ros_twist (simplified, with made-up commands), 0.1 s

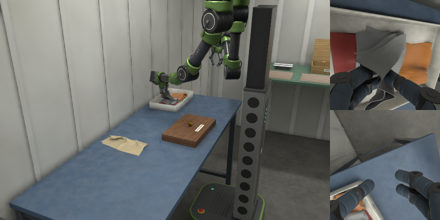R 278 -510 1128, -1 0 -100, -95 30 1, 30, tips 0 -24 146, 12 23 147, -12 23 147. L 563 -200 952, 0 -47 -88, 1 -88 47, 0, tips 0 5 143, 12 -6 145, -12 -6 145. Base. Camera -344 1757 1690, 39 -84 -38, -91 -42 -1

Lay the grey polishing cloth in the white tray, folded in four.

right_twist: {linear: {x: 0.000, y: 0.000, z: 0.000}, angular: {x: 0.00, y: 0.00, z: 0.00}}
right_gripper: {position: 0.030}
right_thumb: {thumb_x: 0.000, thumb_y: 0.000, thumb_z: 0.000}
right_index: {index_x: 0.000, index_y: 0.000, index_z: 0.000}
right_middle: {middle_x: 0.000, middle_y: 0.000, middle_z: 0.000}
left_twist: {linear: {x: 0.000, y: 0.000, z: 0.000}, angular: {x: 0.00, y: 0.00, z: 0.00}}
left_gripper: {position: 0.000}
left_thumb: {thumb_x: 0.000, thumb_y: 0.000, thumb_z: 0.000}
left_index: {index_x: 0.000, index_y: 0.000, index_z: 0.000}
left_middle: {middle_x: 0.000, middle_y: 0.000, middle_z: 0.000}
cmd_vel: {linear: {x: 0.000, y: 0.000}, angular: {z: 0.00}}
